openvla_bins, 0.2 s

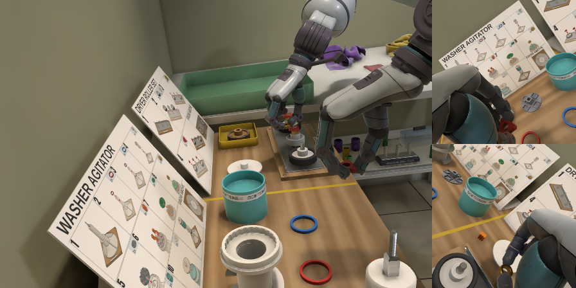R 191 -46 1065, 8 91 40, -87 26 -42, 6, tips 24 38 133, 27 73 135, 9 55 79. L 216 33 627, 6 91 42, 100 -3 -8, 11, tips 22 -40 153, 34 -76 155, 9 -67 154. Camera 502, -13 -90 -41

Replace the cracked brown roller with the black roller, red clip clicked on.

144 138 107 128 125 128 0 128 128 128 128 128 128 128 128 128 128 128 128 128 128 128 0 128 128 128 128 128 128 128 128 128
